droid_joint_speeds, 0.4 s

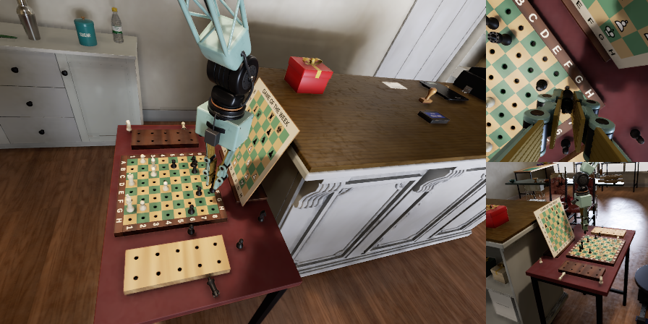R joints 49 36 108 0 36 -5, 501 -551 125, -1 1 -100, -70 -72 0, 14. Torso joints 109. Base. Camera 3 -395 662, 69 -32 -65, -27 -94 19

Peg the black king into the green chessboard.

[0.00, 0.03, 0.00, 0.00, -0.03, 0.00, 0.95, 0.000, 0.000, 0.000, 0.000]
